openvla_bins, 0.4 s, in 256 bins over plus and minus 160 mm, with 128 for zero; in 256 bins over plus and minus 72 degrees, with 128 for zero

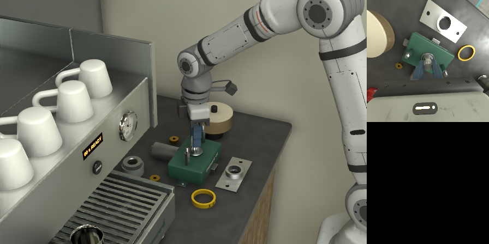R 31 44 1368, 0 84 54, 18 53 -83, 20. Base. Camera 864, 0 -84 -54

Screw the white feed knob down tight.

128 128 128 129 177 159 24 128 128 128
